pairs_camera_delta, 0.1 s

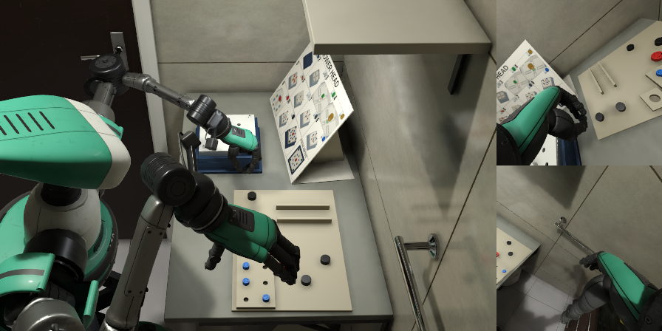R 3 147 817, -1 72 69, 100 0 2, 96, tips 15 -12 123, 21 106 124, 4 106 125, -13 107 122, -28 104 102. L -10 6 1495, 1 72 69, -100 7 -6, 9, tips 15 -34 124, 24 -58 125, 6 -58 125, -10 -43 56, -22 -42 51. Base. Camera 1154, 1 -72 -69

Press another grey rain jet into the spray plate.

R: position x=+0 y=+0 z=+0 | L: position x=-1 y=-40 z=+36 rotation rx=+0.2 ry=-4.9 rz=-5.0 grip=-9 thumb thumb_x=+1 thumb_y=-11 thumb_z=-3 index index_x=-1 index_y=+6 index_z=-2 middle middle_x=+0 middle_y=+5 middle_z=-2 ring ring_x=+0 ring_y=+1 ring_z=+0 little little_x=+1 little_y=+1 little_z=+1 | base forward=+0 left=+0 turn_left=+0.0
